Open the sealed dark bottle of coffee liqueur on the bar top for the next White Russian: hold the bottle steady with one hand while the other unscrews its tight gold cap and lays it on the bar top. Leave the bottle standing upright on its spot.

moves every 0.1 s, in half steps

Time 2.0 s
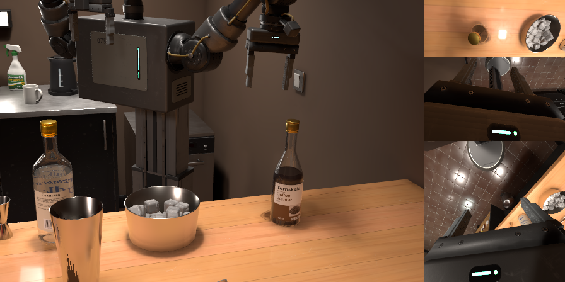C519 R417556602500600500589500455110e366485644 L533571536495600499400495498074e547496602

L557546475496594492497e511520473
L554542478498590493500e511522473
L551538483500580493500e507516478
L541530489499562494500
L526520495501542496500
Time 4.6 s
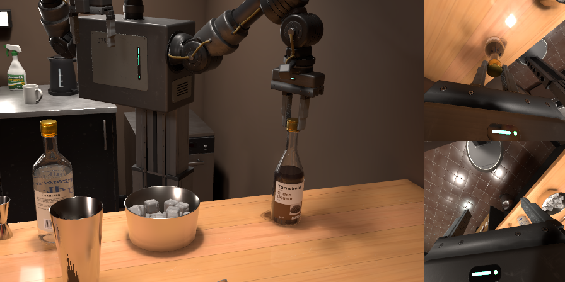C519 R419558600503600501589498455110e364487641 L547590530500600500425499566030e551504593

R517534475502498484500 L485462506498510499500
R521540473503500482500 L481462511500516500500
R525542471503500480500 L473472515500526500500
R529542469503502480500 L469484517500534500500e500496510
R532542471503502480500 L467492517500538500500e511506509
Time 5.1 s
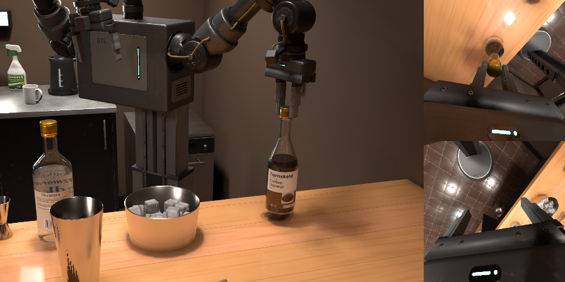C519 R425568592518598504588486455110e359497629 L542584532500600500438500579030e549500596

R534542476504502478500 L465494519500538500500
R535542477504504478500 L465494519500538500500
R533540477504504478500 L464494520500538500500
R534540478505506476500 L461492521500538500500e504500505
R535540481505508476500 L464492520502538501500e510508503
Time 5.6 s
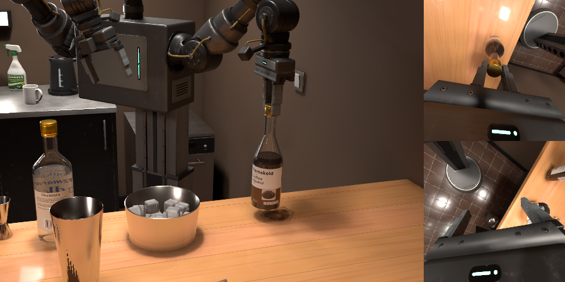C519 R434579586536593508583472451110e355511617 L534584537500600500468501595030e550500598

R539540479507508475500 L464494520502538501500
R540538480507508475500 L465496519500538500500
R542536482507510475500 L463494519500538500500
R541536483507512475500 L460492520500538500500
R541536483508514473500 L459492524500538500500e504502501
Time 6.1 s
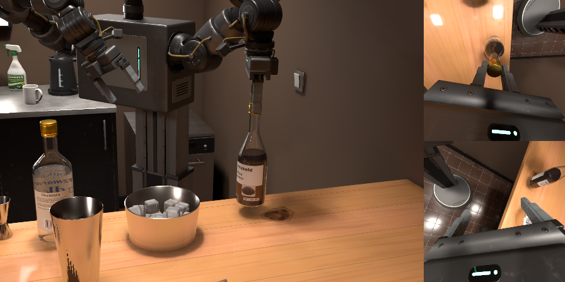C519 R445589580556582510571459442110e351529608 L525584541500600500502500600030e550500599

R542534484509514472500 L459494524500538500500e511512496
R545532484511516473500 L461494521502538501500
R546534482513518473500 L463496519502538501500
R543532483513518473500 L461494521500538500500
R539532485513520473500 L460494522500538500500
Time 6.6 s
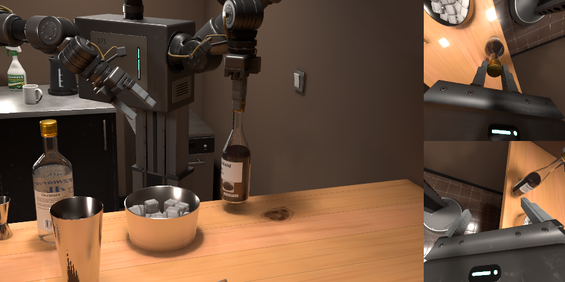C519 R457598575575566508551451429110e348550602 L515584546500600500535500594030e550500598

R537530485515520474500 L460492522500538500500
R537530485515522474500 L463494522500538500500e500502493
R537528485517522475500 L464494520499538502500e505512486
R537528485517524475500 L467496517500538503500
R533530483519524475500 L469496517500538500500
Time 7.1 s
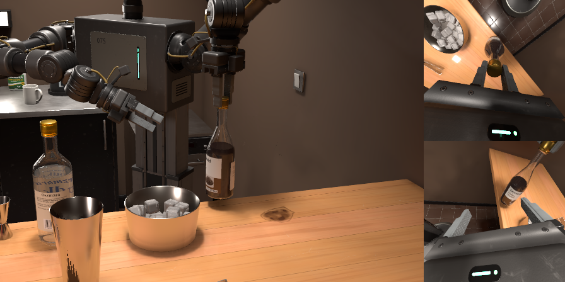C519 R466605571588547501525454415110e349572600 L506584551500600500564500577030e550501596

R531530483521524476500 L468494519500538500500
R525530484523526477500 L465492519500538500500
R524532485523526477500 L465492519500538500500
R521534486523526477500 L468494519500538500500e493502487
R522536484524528478500 L469494517500538500500e497510480
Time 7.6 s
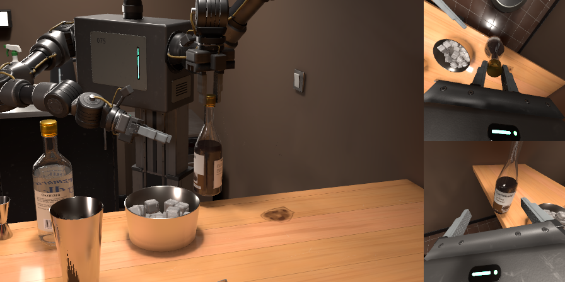C519 R474614566595529488497471404110e351594604 L498584555500600500586500551030e546499594

R519536485526528479500 L473496515502536501500
R518538486527528481500 L477494513500530500500
R512538491525524484500 L481494511500520500500
R509534494521522486500 L486492509500514500500
R505524496516516489500 L492494507
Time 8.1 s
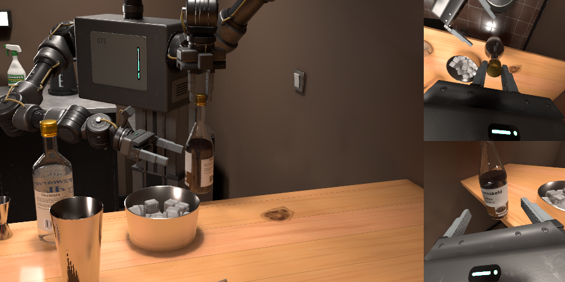C519 R478623563594519472472494404110e356613610 L493584557500600500596500529030e545499592

R504516498510510493500
hold
hold
hold
hold
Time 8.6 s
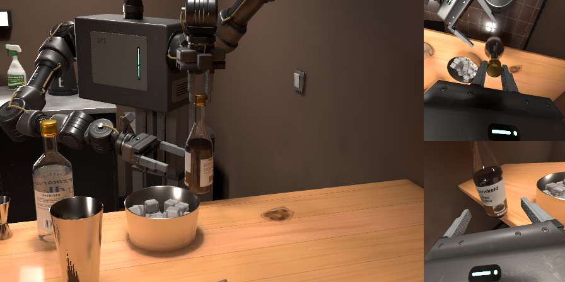C519 R478625562593517468468500405110e357616612 L493584557500600500596500529030e545499592

hold
hold
L498494503
R499498504 L498492503
hold
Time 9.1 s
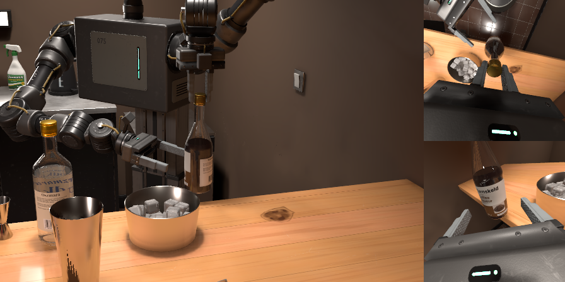C519 R478625562593517469468500405110e357616612 L493584558500600500596500529030e545499592

hold
R499500502
hold
R503500500
R516498495
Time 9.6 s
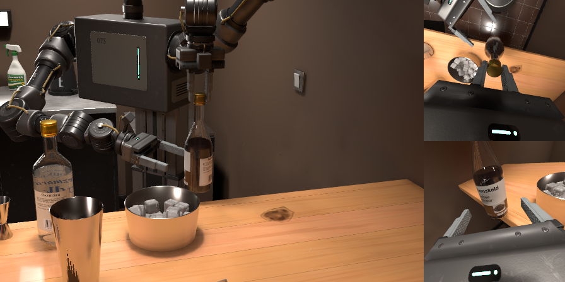C519 R478625562593517468468500405110e357616612 L493584558500600500596500529030e545499592

R536498490
R559498482
R574498476500502500492
R573498477
R562498482
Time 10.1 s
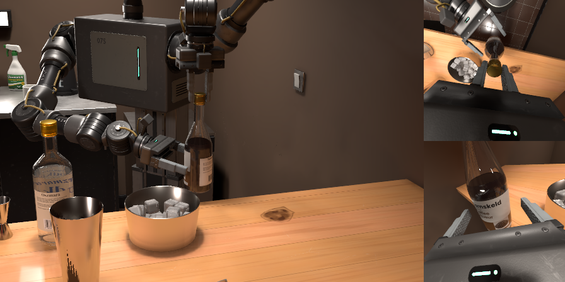C519 R493625558593517468468500405110e372614609 L493584558500600500596500529030e545499592

R534498488e537480488
R510498497500500500500e508474486
R497498500500500500491e495474486
R504498501
R514498498500500500460
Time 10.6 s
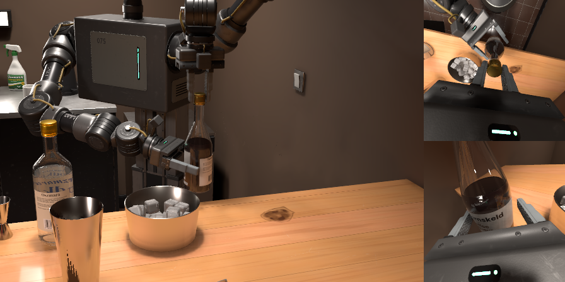C519 R498625556593517468468500405095e376609606 L492584558500600500596500529030e545499592

R514498498500500500460
R506500499500500500460
R499500502500500500490
R496498502500500500490 L496494505500498500500
R496498502500500500490 L496494505500484500500
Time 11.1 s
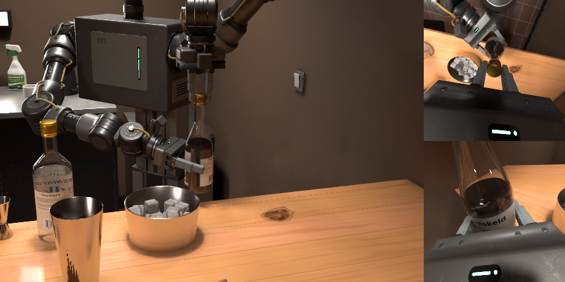C519 R500625555593517468468500405071e378609606 L493584558500600500596500529030e545499592

L498494503500466500500
L500494503500434500500
L502494501502404501500
L499494502502388501500
L498494503500386500500
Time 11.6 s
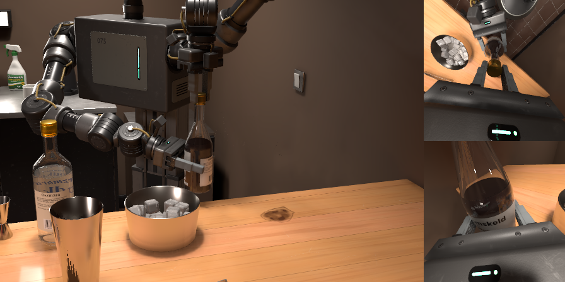C519 R500625555593518469469500405071e378609606 L493584557500600500563500578030e545499593

L496494505500390500500
L498492503500390500500
L499494502502390501500
L499494502502390501500
L499494502500392500500
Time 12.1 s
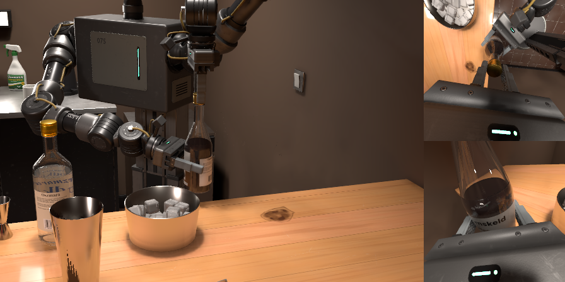C519 R499625555593518468468500405071e378609606 L493584558500600500472500596030e544498593

L498492503500390500500
L498492503500392500500
L498492503500390500500
L499494502500390500500
L499494502500390500500e509512489
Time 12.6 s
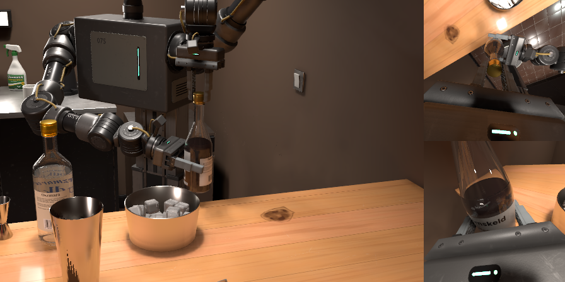C519 R499625555593518469468501405071e378609606 L493584558500600500405500532030e544497594

L499494502500390500500e513520483
L499494502500390500500
L499494502500390500500
L498492503500390500500
L498492503500390500500
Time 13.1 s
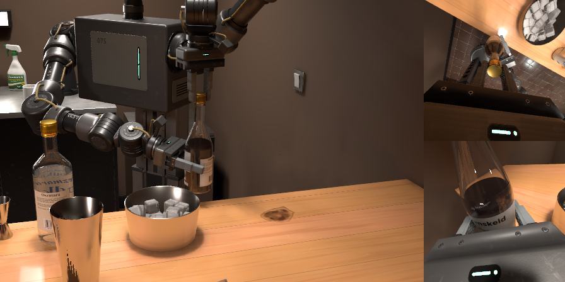C519 R500625555593518469468500405071e378609606 L493583558500600500420500440030e545500592

L498492503500390500500
L499492502500390500500
L500492503500390500500
L500490503500392500500
L499488504500392500500
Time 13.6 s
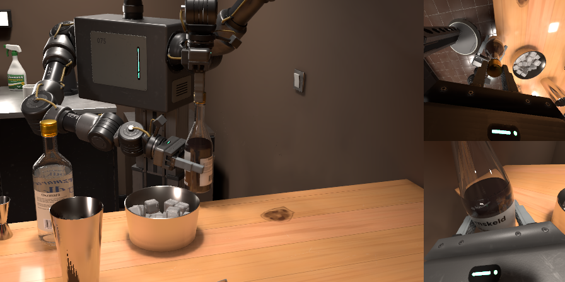C519 R500625555593518469468500405071e378609606 L493583558500600500504500400030e545499593

L498484503500396500500
L498482503500404500500
L499488502502424501500e501502498
L500496503503448500500e502506494
L500498503500476500500
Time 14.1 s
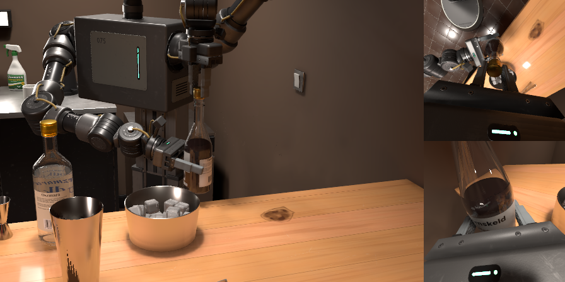C519 R499625556593518468468500405071e378609606 L492580558500600500570500428030e545498593

L499500502500492500500
R499494502
L498498503
hold
L500492503
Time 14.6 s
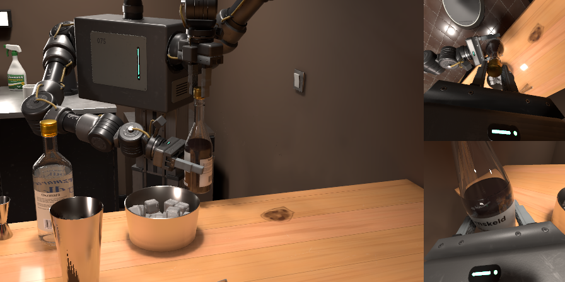C519 R499625555593517468468500405071e378609606 L492580558500600500572500431030e545499593

L500482503
L506468502
L515454504
L541454506
L575468507
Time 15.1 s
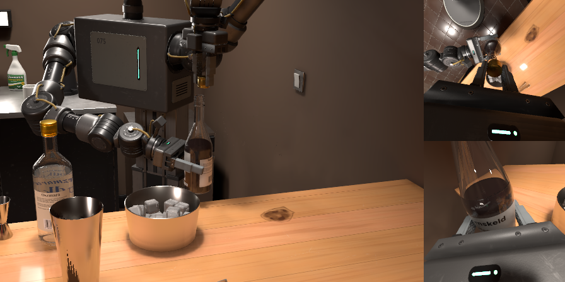C519 R499625555593517468468500405071e378609606 L496572558499600500572501431030e546497599

L606486506e543508563
L622498508e534502574
L625512508e531506569
L614534509e536520548
L602558508e534524534
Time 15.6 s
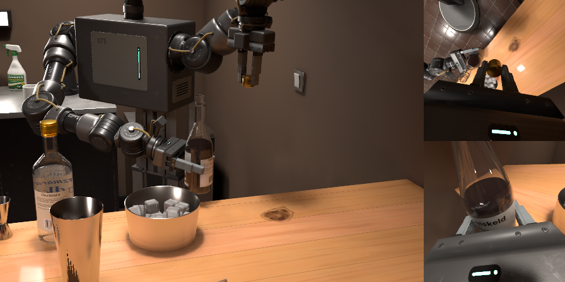C519 R500625555593518468468500405071e378609606 L525574559498600500572501431030e557500615

L595580504e540538520
L592594505e548554509
L589600505e550560503
L589600505e532540504
L588600507e525534504
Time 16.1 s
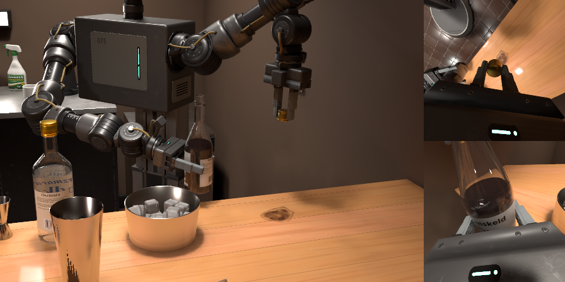C519 R500625555593518468468500405071e378609606 L548597560499600501572502431030e567512618

L585598507e528544499
L585598507e534554496
L589600505e530554490
L590600504e527552488
L586600506e522552484
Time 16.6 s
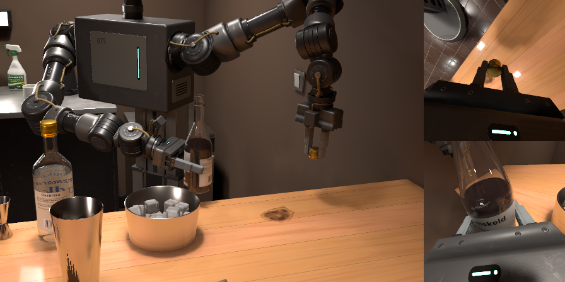C519 R499625555593518468468500405071e378609606 L570622561499600501572501431030e575524616

L581598506e520552480
L566592505e517550478
L542584504e514546475
L522572504
L507554500
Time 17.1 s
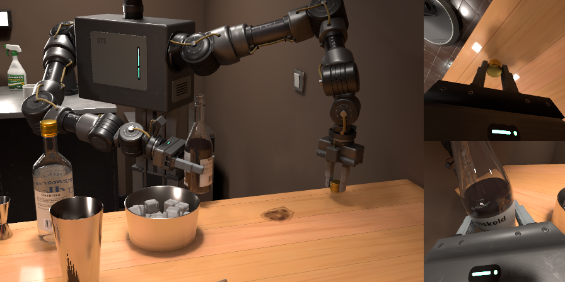C519 R500625555593518468468500405071e378609606 L584644562499600500572501431030e579536611

L502536501
L498520503
L499508502
hold
L499500502
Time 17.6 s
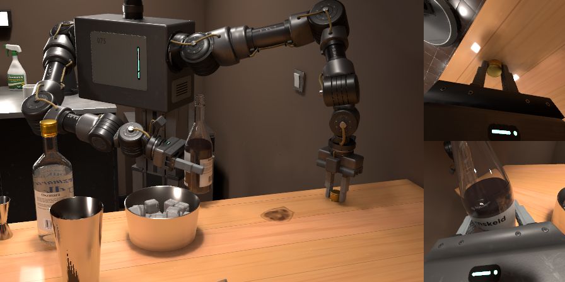C519 R500625555593518468468500405071e378609606 L585650562500600500572500431030e579539609

hold
hold
L498502503500498500525
hold
hold
